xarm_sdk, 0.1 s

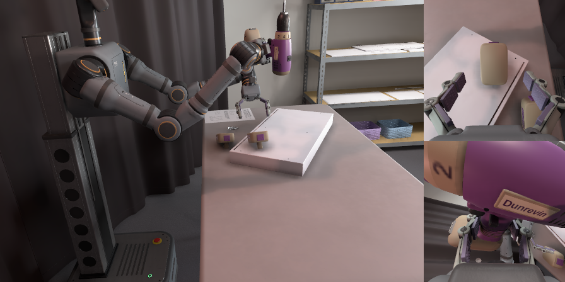R 676 -21 1188, 45 89 -9, 22 -20 -95, 48. L 647 71 906, 4 -71 -70, -100 -6 0, 106. Camera 469 -1219 1357, -1 92 -39, 100 -2 -6
right.set_servo_cartesian([675.9, -21.4, 1188.1, -95.1, -16.6, -25.5])
right.set_gripper_position(385)
left.set_servo_cartesian([646.6, 71.4, 906.1, 180.0, -45.7, -86.5])
left.set_gripper_position(849)

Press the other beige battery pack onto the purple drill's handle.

right.set_servo_cartesian([674.7, -21.5, 1190.6, -95.5, -17.3, -25.4])
right.set_gripper_position(267)
left.set_servo_cartesian([647.1, 66.4, 900.8, 180.0, -45.8, -86.5])
left.set_gripper_position(801)
